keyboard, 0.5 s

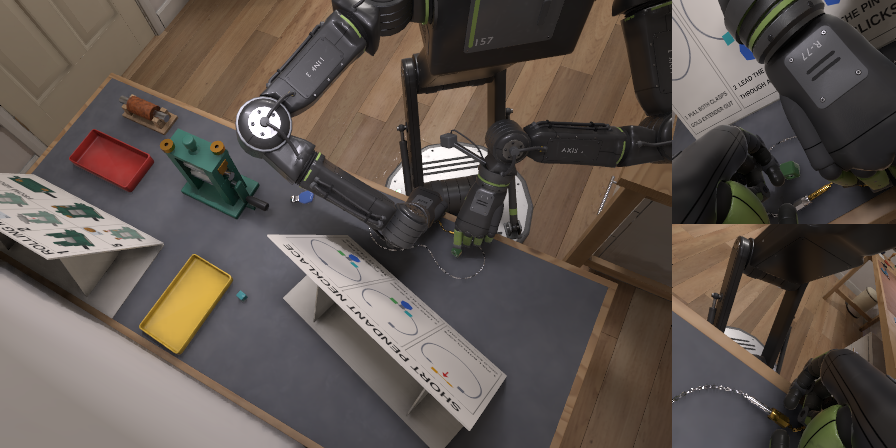R 55 1025 474, 0 100 0, 46 0 89, 10, tips 17 29 107, 17 65 108, 6 43 74, -10 40 66, -22 39 60. L 150 990 423, 1 100 -1, 46 0 89, 8, tips 17 -31 107, 18 -64 108, 6 -43 74, -10 -40 66, -22 -39 60. Base. Camera 1871, -11 90 42, 99 12 0

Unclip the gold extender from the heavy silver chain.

R> a1 r1 s1 x7 thumb 0 5 -1 index 2 -7 -2
